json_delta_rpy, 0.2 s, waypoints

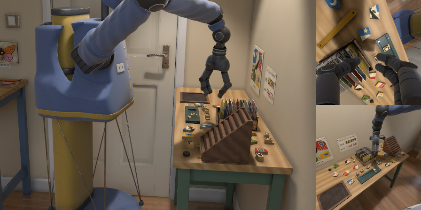R 635 -125 977, -6 11 -99, -91 40 9, 39, tips 0 -32 176, 15 30 178, -15 30 178. Base. Camera 824 -1874 1414, -24 93 -28, 97 26 3

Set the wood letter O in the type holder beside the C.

{"arm": {"position": {"x": 57.5, "y": -27.2, "z": 10.6}, "rotation": {"roll": -1.1, "pitch": -1.0, "yaw": -11.0}, "thumb": {"thumb_x": 0.0, "thumb_y": -0.8, "thumb_z": 0.1}, "index": {"index_x": 0.0, "index_y": 0.2, "index_z": 0.4}, "middle": {"middle_x": 0.0, "middle_y": -0.3, "middle_z": 0.2}}}
